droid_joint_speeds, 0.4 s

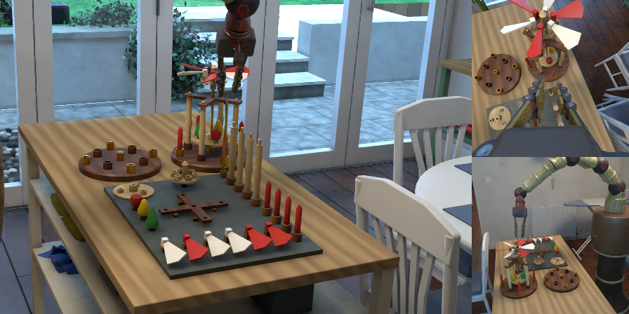R joints 8 44 21 61 38 50 -96, 825 20 1071, 22 45 -87, 90 -44 0, 24. Torso joints 377. Base. Camera -308 -1543 1561, 56 75 -33, 81 -58 5

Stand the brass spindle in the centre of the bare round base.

[0.00, 0.09, 0.05, -0.04, 0.08, -0.07, -0.10, 0.82, 0.000, 0.000, 0.000, 0.000]
